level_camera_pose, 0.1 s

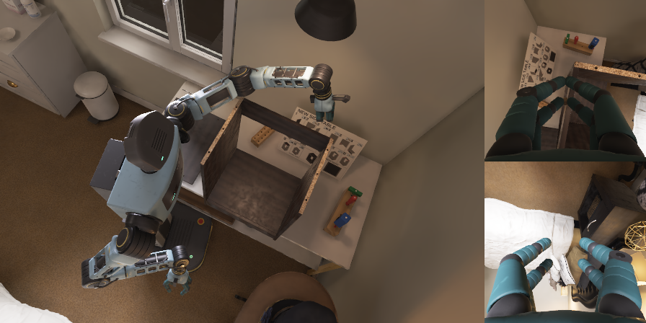R -163 1509 50, -10 87 -49, 98 0 -21, 40, tips 19 -28 131, 19 28 131, -19 28 131, -19 -28 131. L 417 1034 658, 38 92 -12, -29 0 -96, 0, tips 19 7 130, 19 -7 130, -19 -9 131, -19 11 131. Base. Camera 2448, 7 91 40, 100 -8 0
R459877262490587451598500479040t500500500i500500500m500500500r500500500 L604759415538592488471500404000t500500500i500500500m500500500r500500500 B500500500

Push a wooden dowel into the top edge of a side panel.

Rr500499500 L608759399537592484461500408000t500499500i500503498m500504498r500496498
